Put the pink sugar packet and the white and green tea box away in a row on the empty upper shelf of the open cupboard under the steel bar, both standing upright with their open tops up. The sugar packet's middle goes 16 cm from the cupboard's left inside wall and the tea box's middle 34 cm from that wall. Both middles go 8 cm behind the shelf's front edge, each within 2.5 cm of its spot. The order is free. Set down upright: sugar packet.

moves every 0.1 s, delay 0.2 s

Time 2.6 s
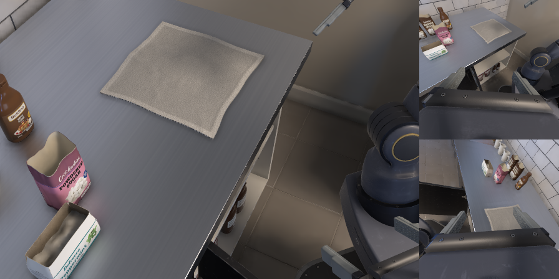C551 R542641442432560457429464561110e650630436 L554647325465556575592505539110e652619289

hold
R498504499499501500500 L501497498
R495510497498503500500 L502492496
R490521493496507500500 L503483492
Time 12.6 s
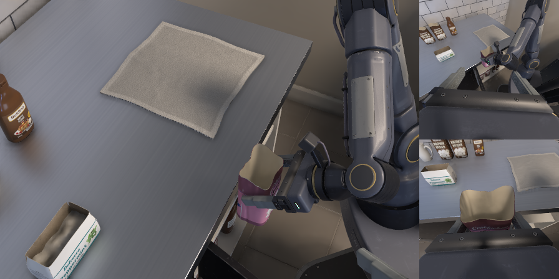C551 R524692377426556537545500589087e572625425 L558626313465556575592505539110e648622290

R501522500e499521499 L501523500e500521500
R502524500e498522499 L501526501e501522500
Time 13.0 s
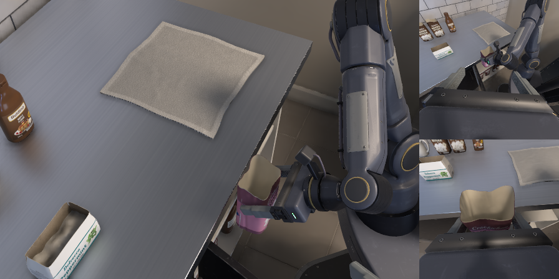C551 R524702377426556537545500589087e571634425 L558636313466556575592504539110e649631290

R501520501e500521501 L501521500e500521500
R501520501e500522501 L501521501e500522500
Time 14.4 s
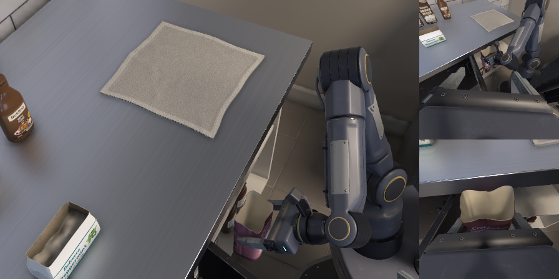C551 R524734377426556537545500589087e571666425 L558668313465556575592505539110e649663290

R501520501e500521501 L501522500e500522500
R501519500e501521501 L501521500e499522500
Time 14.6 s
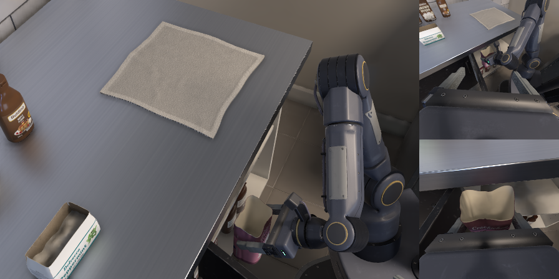C551 R524738377426556537545500589087e571670425 L558673313465556575592505539110e649667290

R501520500e501522501 L501521501e500522500
R502519500e501522501 L501521501e500522500
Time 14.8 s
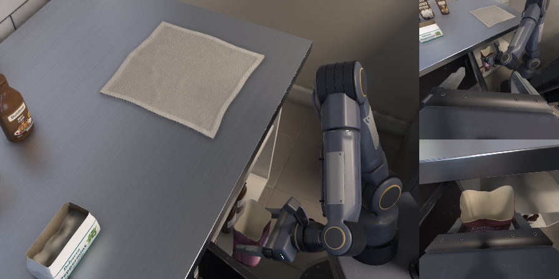C551 R524743377426556537545500589087e571675425 L558677313465556575592504539110e649672289

R501520500e500522501 L501521500e500522500
R501519500e501521501 L501521500e500521500
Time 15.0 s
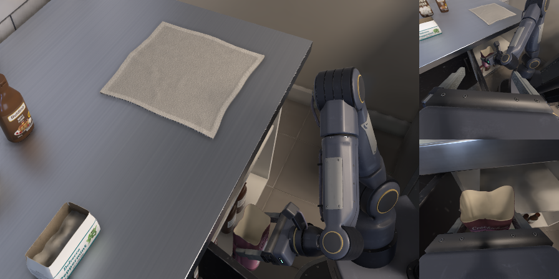C551 R524748377426556537545500589087e571680425 L558682313465556575592504539110e649677289

R501520500e501522501 L501521501e500522500
R501519500e501522501 L501521501e500522500
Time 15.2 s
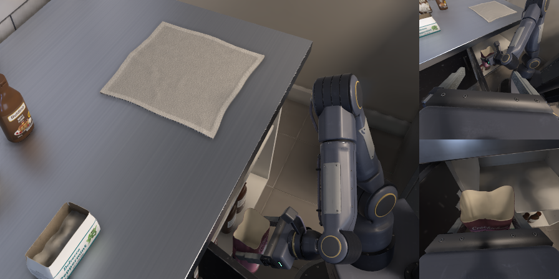C551 R524752377426556537545500589087e571684425 L558687313465556575592505539110e649681289

R501520500e500522501 L501522501e500522500
R501519500e501521501 L501521500e500521500
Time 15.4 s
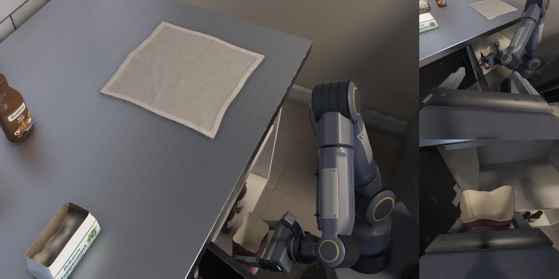C551 R524757377426556537545500589087e571689425 L558691313465556575592505539110e649686289

R501517500e502520502 L501518500e499521500
R501513500e504520503 L501514501e497521500
